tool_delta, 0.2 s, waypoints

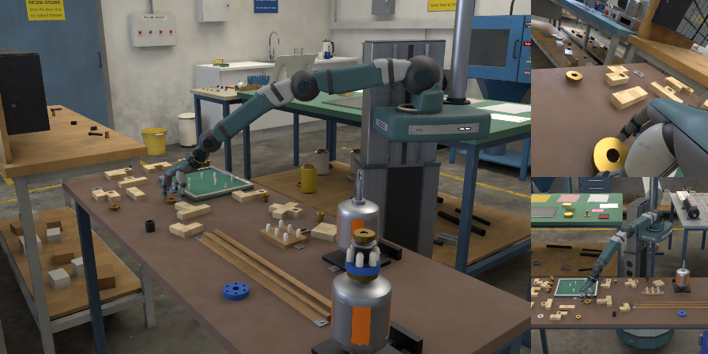R -326 554 1587, -17 95 -28, -85 0 52, 28, tips 16 16 124, 15 74 125, 6 44 68. Base. Camera 569, -1 29 96, 100 2 0

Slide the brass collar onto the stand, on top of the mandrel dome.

R500500500500500500485t501522496i502481496m500500498 B500500500
